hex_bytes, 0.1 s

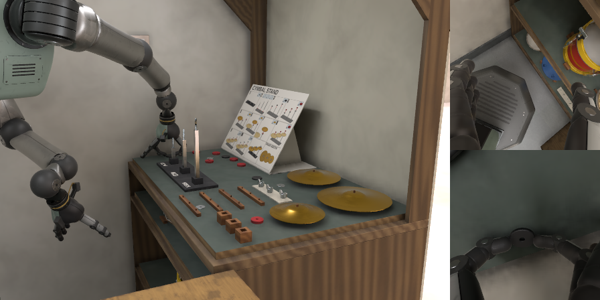R -225 434 1670, -2 98 22, -100 -3 2, 27, tips 0 -26 128, 23 101 130, 0 18 130, -23 96 135. L -433 554 1224, 20 83 52, 96 -6 -27, 126, tips 0 76 145, 23 -74 147, 0 -74 147, -23 -74 147. Base. Camera 1254, 0 24 97, 100 1 0

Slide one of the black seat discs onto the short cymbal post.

800800800800800800E85800800800800800800800800800800800800800800800800800800000800800800800800800800800800800800800800800800
